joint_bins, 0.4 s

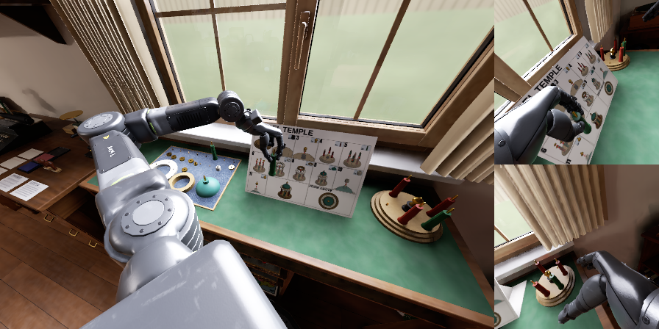R joints 70 50 -62 78 -78 41 -146, 628 -196 199, 1 80 -60, 100 -4 -4, 96, tips 15 -12 123, 21 106 124, 4 106 125, -13 107 122, -28 104 102. L joints 88 99 -79 121 98 -54 20, 382 371 216, -3 -30 -96, -99 12 -1, 11, tips 15 -33 124, 24 -57 125, 6 -60 125, -10 -42 56, -22 -42 51. Torso joints 268. Base. Head 54 41. Camera 71 69 584, 41 61 -68, 80 -59 -5

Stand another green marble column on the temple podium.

128 128 128 128 128 128 128 255 128 128 128 128 128 128 128 128 128 128 128 128 128 128 128 126 68 138 122 85 117 188 0 128 128 128 128 128 128 128 128 128 128 128 128 128 128 128 128 128 128 128 128 128
